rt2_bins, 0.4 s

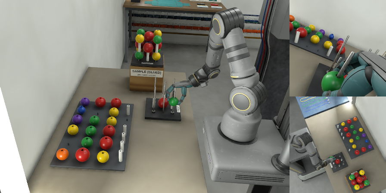R 292 -229 90, 27 32 -91, 95 -24 20, 37, tips 13 14 104, 18 63 105, 3 64 105. Base. Camera 396 811 747, 3 -85 -53, -100 -6 4

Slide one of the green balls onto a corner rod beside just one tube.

0 128 128 119 128 128 128 186 128 128 128 128 128 128 128 128 128 128 128 128
